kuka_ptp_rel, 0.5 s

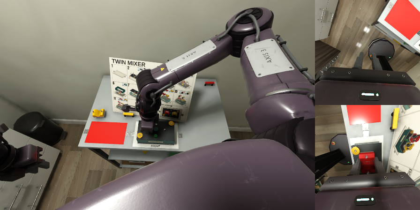R joints 94 33 -117 117 -60 -10 107, 375 -87 95, 4 9 -100, 90 -44 0, 39. L joints 118 77 -123 132 -82 1 -36, 341 302 192, 0 0 -100, 1 -100 0, 24. Torso joints 836. Base. Head -24 57. Camera 119 -27 684, 50 -22 -84, -40 -92 0

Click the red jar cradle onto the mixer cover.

R: PTP_REL {A1 -0.96, A2 -0.17, A3 -0.46, A4 -0.82, A5 0.72, A6 -0.68, A7 -0.77}
R: GRIP(0.0)
L: PTP_REL {A1 -0.04, A2 -0.15, A3 0.00, A4 -0.17, A5 0.05, A6 0.07, A7 -0.03}
